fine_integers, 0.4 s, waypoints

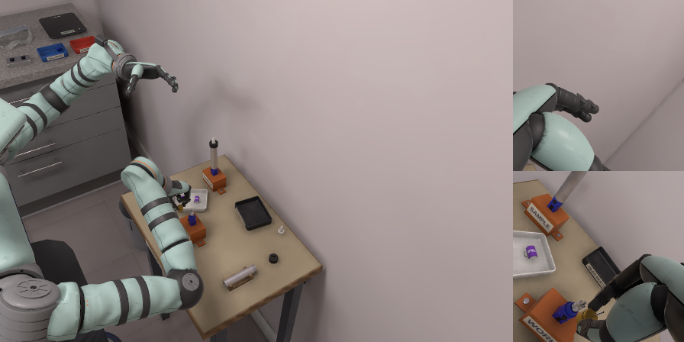R 481 11 964, -1 0 -100, 100 2 -1, 4, tips 12 28 104, 13 52 105, 6 37 54. L 469 75 1316, -31 -95 -4, -95 31 -3, 81, tips 13 10 103, 18 -89 104, 3 -89 105. Base. Camera 173 -765 1905, 42 58 -70, 84 -55 5
48104,1134,96398,-22001,-22386,118,353,1236,2838,10424,1295,5171,10499,586,3731,5417,46947,7507,131616,9823,-13962,9773,8060,1269,1026,10333,1783,-8897,10429,342,-8945,10527,0,0,0

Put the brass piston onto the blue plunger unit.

51365,953,95561,-23126,-21323,81,0,1364,3551,10227,1422,4486,10299,587,3732,5488,46974,7476,131608,9836,-13975,9762,8060,1267,1024,10334,1784,-8896,10429,342,-8945,10527,-1,-16,1
